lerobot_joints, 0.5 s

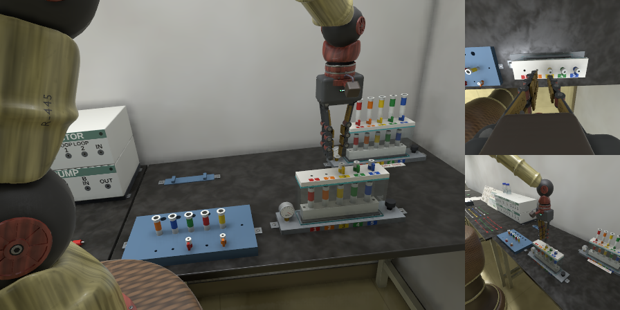R joints 66 24 26 77 0 54 -49, 298 -592 1019, 0 0 -100, -29 -96 0, 22. Torso joints 257. Base. Camera -278 -142 1352, 86 -28 -43, -35 -93 -9
{"j1.pos": 65.7, "j2.pos": 23.7, "j3.pos": 25.5, "j4.pos": 76.7, "j5.pos": 0.1, "j6.pos": 54.1, "j7.pos": -49.0, "grip.pos": 16, "t1.pos": 257.3, "forward.pos": 0.0, "left.pos": 0.0, "turn_left.pos": 0.0}

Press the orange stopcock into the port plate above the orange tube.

{"j1.pos": 60.3, "j2.pos": 12.0, "j3.pos": 31.9, "j4.pos": 91.5, "j5.pos": 0.0, "j6.pos": 44.5, "j7.pos": -43.6, "grip.pos": 19, "t1.pos": 257.3, "forward.pos": -0.1, "left.pos": -0.2, "turn_left.pos": 0.0}
